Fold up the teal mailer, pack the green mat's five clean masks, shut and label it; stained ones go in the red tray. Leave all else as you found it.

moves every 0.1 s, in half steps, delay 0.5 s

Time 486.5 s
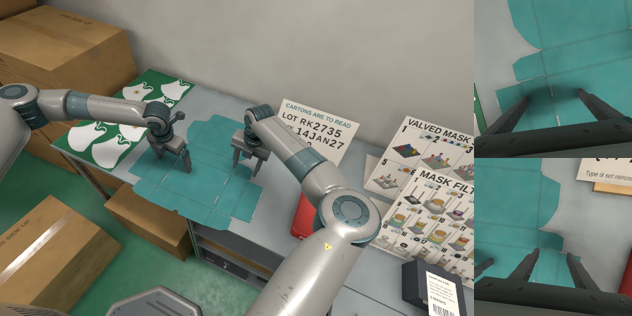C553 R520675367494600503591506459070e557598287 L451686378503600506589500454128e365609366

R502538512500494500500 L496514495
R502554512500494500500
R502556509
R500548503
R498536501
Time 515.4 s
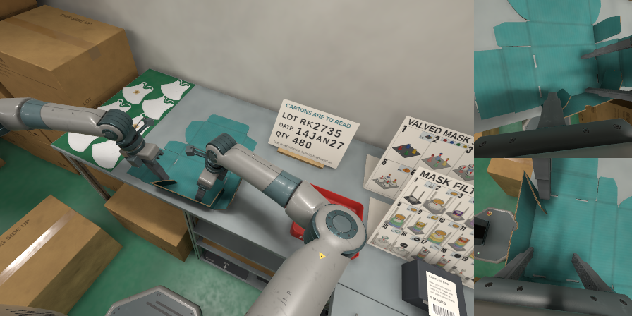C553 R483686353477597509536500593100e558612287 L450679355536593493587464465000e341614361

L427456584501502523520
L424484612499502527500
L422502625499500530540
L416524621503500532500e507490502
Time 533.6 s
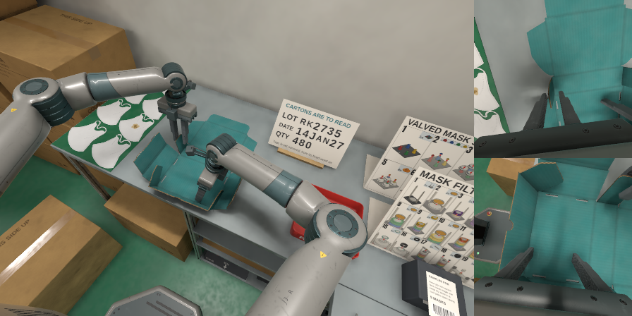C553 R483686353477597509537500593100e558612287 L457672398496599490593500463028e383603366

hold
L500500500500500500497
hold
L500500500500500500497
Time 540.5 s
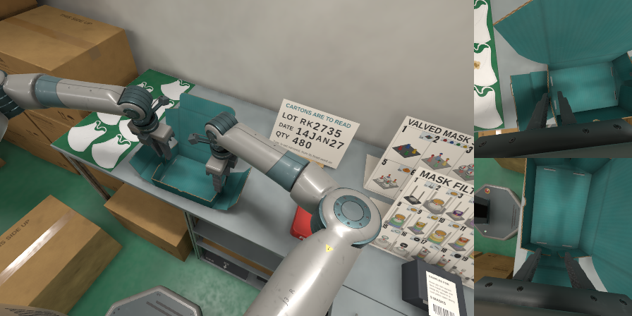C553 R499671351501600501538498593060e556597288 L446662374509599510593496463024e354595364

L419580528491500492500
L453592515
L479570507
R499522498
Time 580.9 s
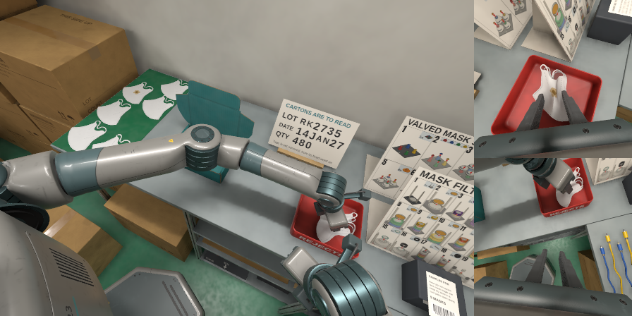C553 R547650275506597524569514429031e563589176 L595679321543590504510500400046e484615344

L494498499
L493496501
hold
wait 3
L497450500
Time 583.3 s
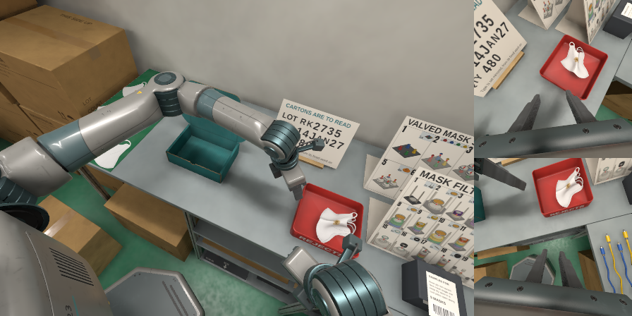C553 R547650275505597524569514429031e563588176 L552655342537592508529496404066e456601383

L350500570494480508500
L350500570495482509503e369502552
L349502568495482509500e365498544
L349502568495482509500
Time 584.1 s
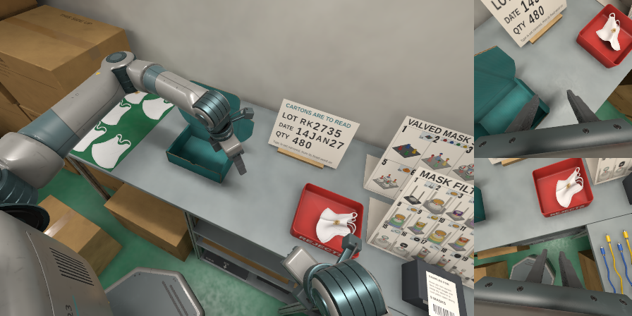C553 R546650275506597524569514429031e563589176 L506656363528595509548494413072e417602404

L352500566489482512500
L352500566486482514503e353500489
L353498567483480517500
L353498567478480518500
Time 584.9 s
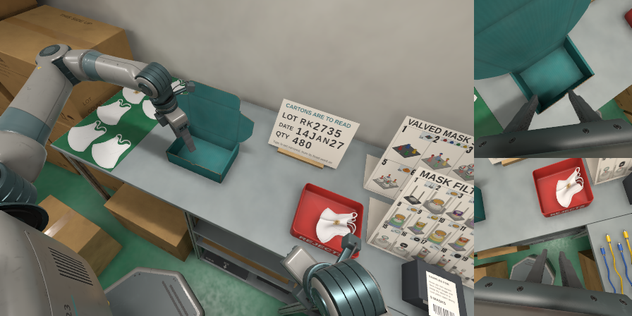C553 R546650275506597524569514429031e563589176 L463656383518598505564492424078e375603408

L357500569501482504500
L358500573510482502503
L362502581514480501500
L366504585517480502500
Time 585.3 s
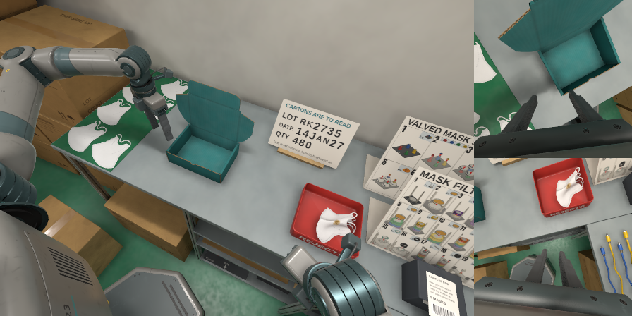C553 R546650275506597524569514429031e563589176 L438656395509599494573489433081e348604401

L370508594514480504500
L377510599508482506500e439504455
L381514604502482509500e459506469
L383514607499482508500e473506480
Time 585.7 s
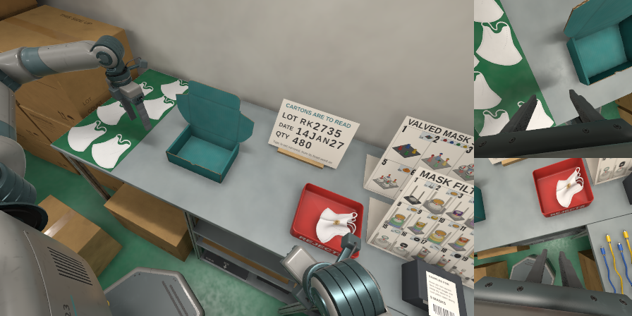C553 R546650275506597524569514429031e563589176 L418656405508600496579491439084e333605394

L386514610498480507500e487504490
L388514609496480508500e497502497
L389514610496480508500e507502505
L395514605496482508500
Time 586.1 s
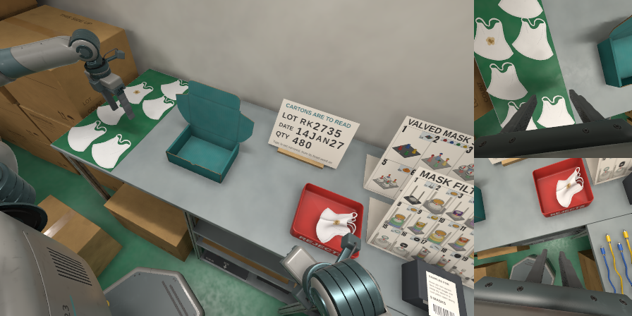C553 R546650275506597524569514429031e563589176 L398658419507600503585496447084e318605384

L423510577
hold
L482500515
hold
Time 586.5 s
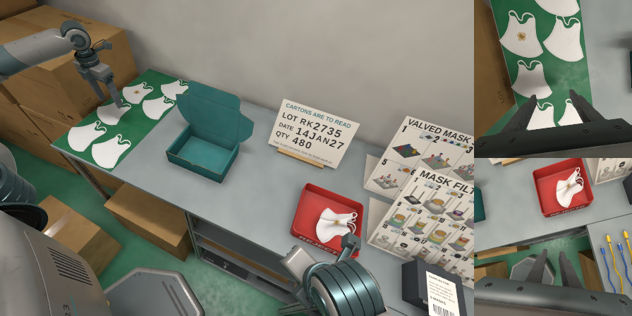C553 R546650275506597524569514429031e563589176 L380660436503600501590498457084e314606381

hold
hold
hold
hold
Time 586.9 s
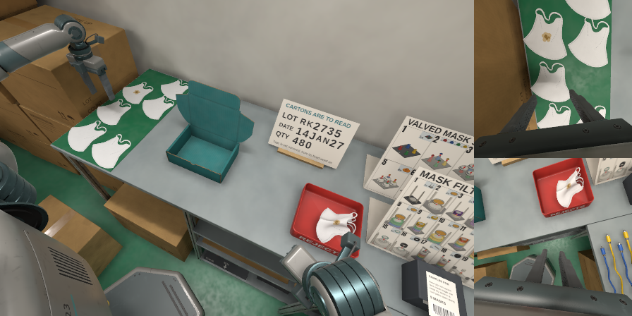C553 R546650275506597524569514429031e563589176 L368662448501600499593499462084e316606382

L503496497
L505496496
hold
L505498496
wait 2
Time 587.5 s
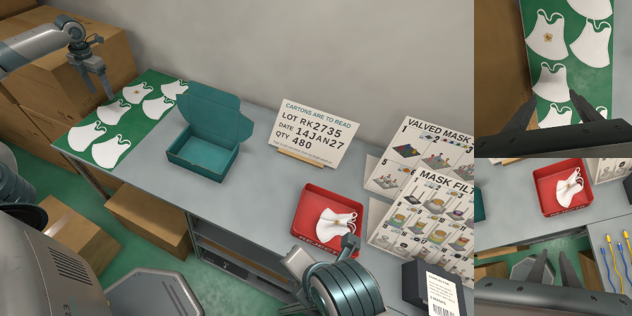C553 R546650275506597524569514429031e563589176 L368662448500600500593500463084e316606382

hold
L500502497
L499530498
L499564498
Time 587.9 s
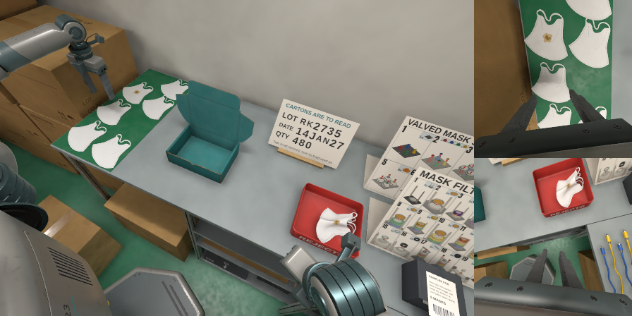C553 R546650275506597524569514429031e563589176 L369662448500600500593500463084e316606382

L500592500
L500602500
L500594500
L499580498
L500560497
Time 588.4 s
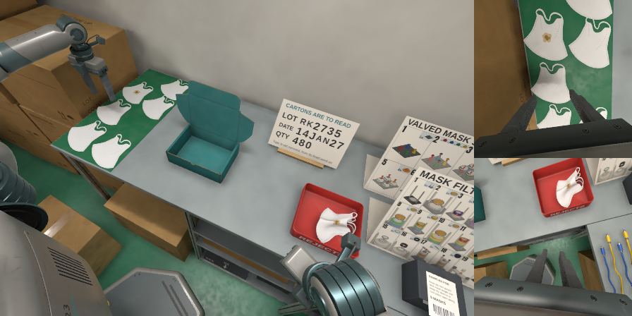C553 R546650275506597524569514429031e563589176 L369666448500600500593500462084e316606382

L499542496
L499526496
L499512496500500500488
L498508494500500500500
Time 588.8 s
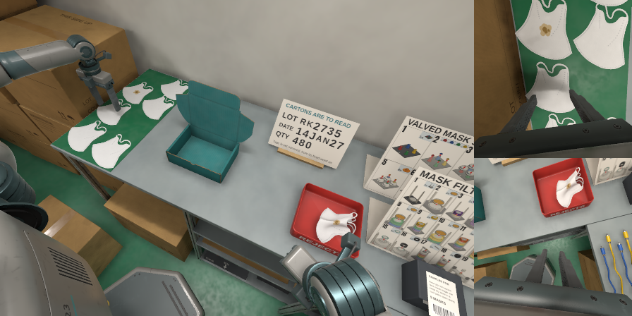C553 R546650275506597524569514429031e563589176 L369682449500600499593500463084e317606383

L498508494500500500490
L496510493500500500490
L496510493500500500490
L496510493498500501490
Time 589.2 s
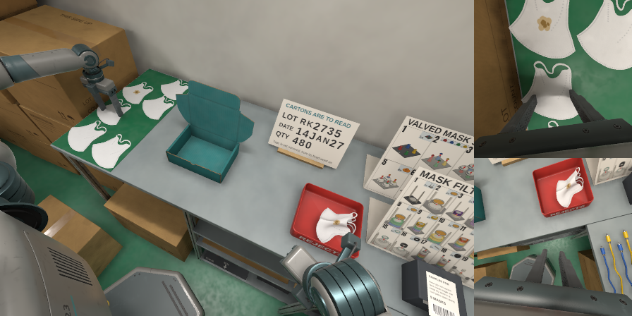C553 R546650275506597524569514429031e563589176 L369686449500600500593500463074e317606383

L495510494498500501490
L494510492498500501490
L494510492500500500490
L494510492498500501490
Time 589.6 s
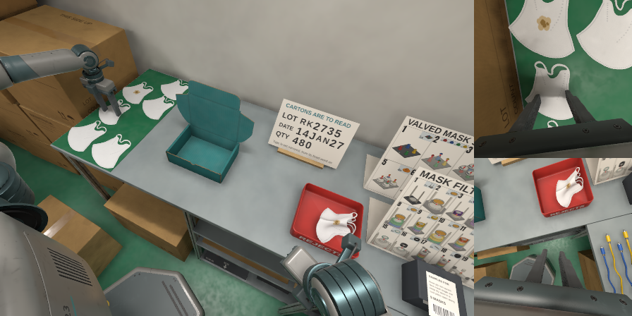C553 R546650275506597524569514429031e563589176 L369686448500600500593500463056e316606382

L494510492498500501490
L494510492498500501490
L494510492498500501490
L494510492498500501490
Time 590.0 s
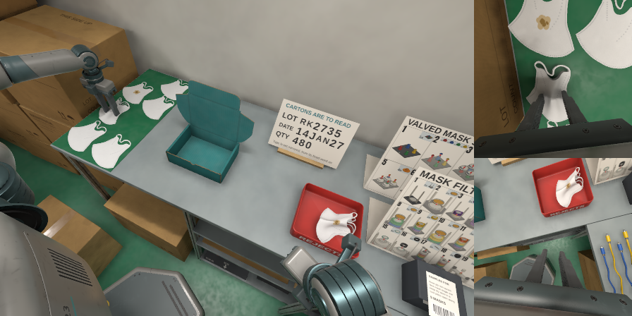C553 R546650275506597524569514429031e563589176 L369686448500600501593500463038e316606382

L495508494498500501490
L496496495498500501491
L495478497500500500493
L496444498500500500493
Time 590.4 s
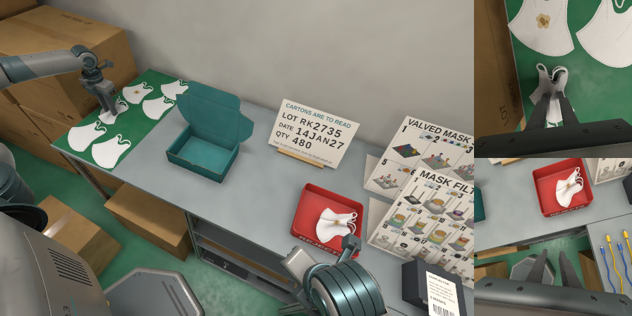C553 R546650275506597524569514429031e563589176 L369686447500600500593500463020e316606382

L499408498500500500494
L500380497500500500494
L499372496500500500494e504500505
L499402496e505502506
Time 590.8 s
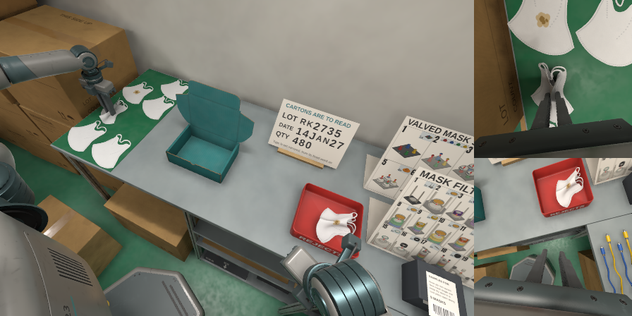C553 R546650275506597524569514429031e563589176 L368686447500600500593500463012e315606381

L499442496e505502506
L500474497e505500506
Le504502505
hold
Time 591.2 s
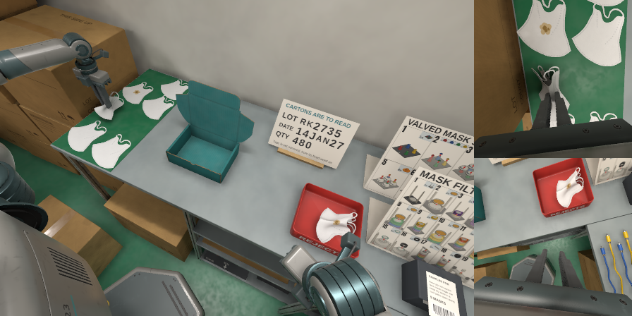C553 R546650275506597524569514429031e563589176 L368673447500600500593500463012e314605381

hold
hold
L521464478503510500500
L544432456504522499500
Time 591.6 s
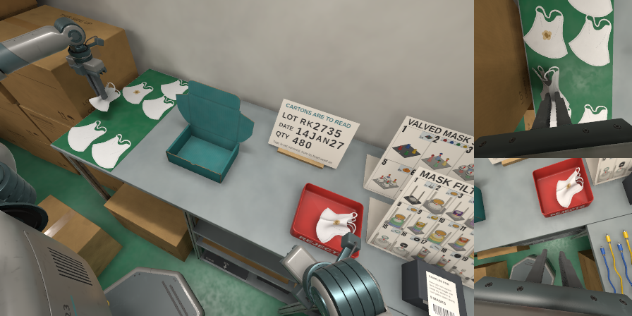C553 R546650275506597524569514429031e563589176 L368664447500600500593500463012e315605381

L568414431507534499500
L582418417508542501500
L590438408508546501500
L593456405508548501500
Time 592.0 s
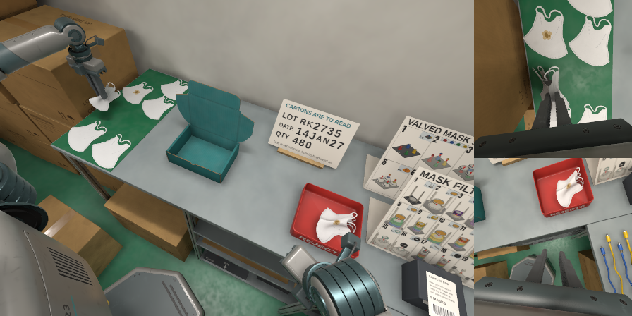C553 R546650275506597524569514429031e563589176 L368663447500600500593500463012e315606381

L596470402507550499500
L596476402507550499500
L597482404500550500500
L598484408493550501500
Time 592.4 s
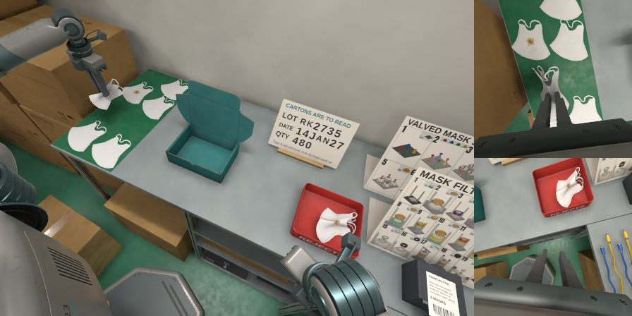C553 R546650275506597524569514429031e563589176 L379652437500600504585502447012e315605381

L602486416487548500500
L605490423486548501500
Re501502502 L611492434488548502500e597488557
L618496441491550502500
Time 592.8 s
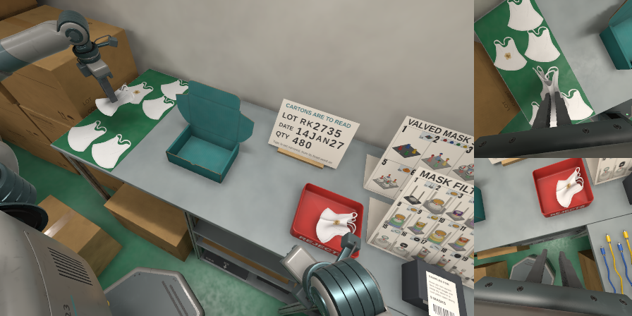C553 R546650275506597524569514429031e563589176 L395646421502600509565506425012e319604385

L625496451497550500500
L629498455503550497500
L629500461509550495500
L626502463513548494495
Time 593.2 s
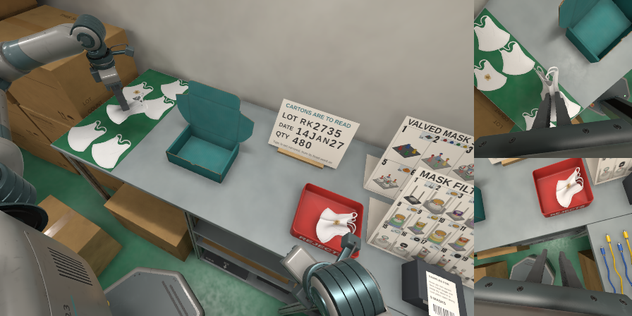C553 R546650275506597524569514429031e563589176 L410645410502600503547502412011e327604391

L621502464518546490495
L620502466519546489495e599494525
L618500467521546488500e595494520
L618502467521546488500e596492516
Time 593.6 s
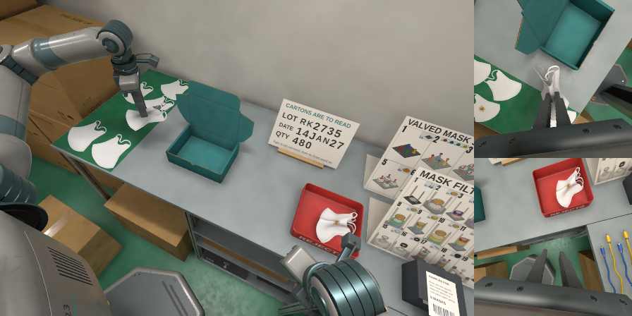C553 R546650275506597524569514429031e563589176 L432645403502600502518502402010e349602401

L621508467518546490500
L622522469515546490500
L610554476512540493500
L591588487512532495500
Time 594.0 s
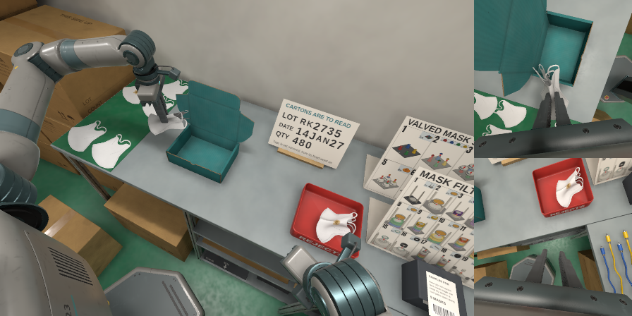C553 R546650275506597524569514429031e563589176 L449645398507599509496510401005e361601405

L560618500512520495500
L535632510509510495500
L513630513506504495500
L503614510505502496500
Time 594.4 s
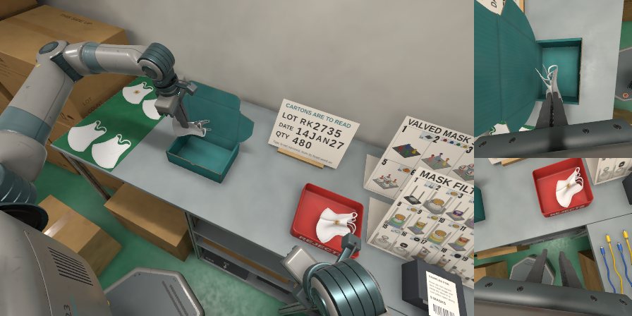C553 R546650275506597524569514429031e563589176 L470649393516597516470521407003e380602408

L499584506e493538498
L498552501502500499527e499520498
L500522500
L499502498502500499528
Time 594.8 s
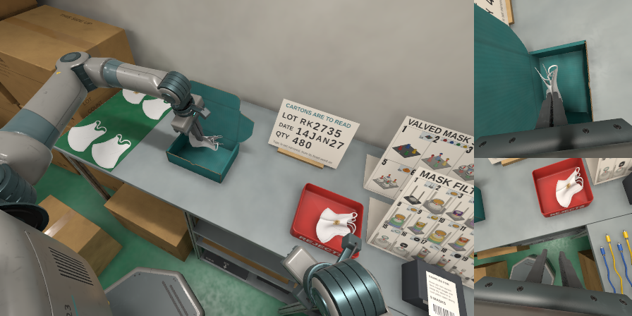C553 R546650275506597524569514429031e563589176 L478668394519596520463526411003e385611408

hold
hold
L497496500500500500500
hold
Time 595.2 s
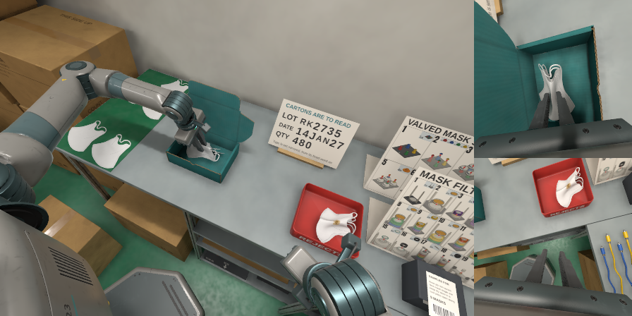C553 R546650275506597524569514429031e563589176 L478678395520596521462527411030e384615408

hold
L499498498
hold
hold
hold
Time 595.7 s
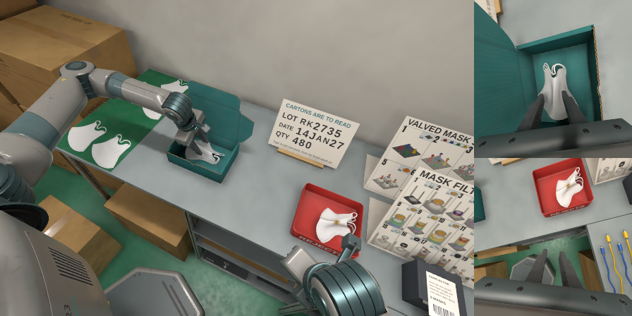C553 R546650275506597524569514429031e563589176 L478678395520596521462528412046e384615408

hold
L496498498
hold
hold
L497500500
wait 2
L496450495498500501500
L495404491
L494366487496500501500
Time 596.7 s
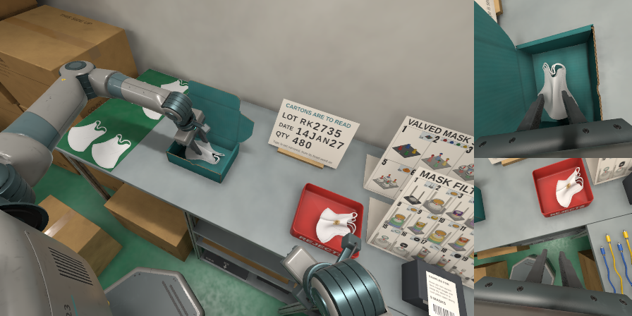C553 R546650275506597524569514429031e563589176 L478678395520596521462528412046e384615408

L484366484494498502514
L448400497491486502500
L405444511490474500517
L370478525487462503500e382484489
